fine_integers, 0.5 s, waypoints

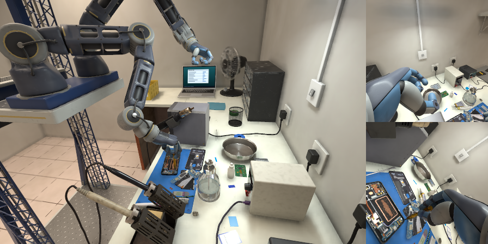R 638 -104 99, 12 2 -99, 95 29 12, 0, tips 15 36 103, 20 46 105, 3 48 105, -9 32 49. L 723 155 389, 0 -71 -71, -100 0 0, 14, tips 14 -21 91, 14 -58 92, 5 -36 62, -9 -34 55. Camera 813 -630 516, -21 87 -45, 98 20 -6
63802,-10381,9890,18141,24520,1349,0,1472,3556,10306,1988,4597,10476,336,4775,10458,-852,3167,4950,72286,15535,38867,17612,-17626,7324,1384,1409,-2065,9060,1428,-5780,9162,546,-3639,6214,-858,-3384,5514

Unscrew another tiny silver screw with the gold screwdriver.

63685,-10812,9690,4490,30780,1819,0,1265,4735,9812,1799,3840,10170,422,3783,9979,-853,3159,4948,72264,15490,38874,17616,-17629,7316,1412,1436,-2084,9068,1513,-5772,9173,547,-3639,6165,-857,-3370,5437
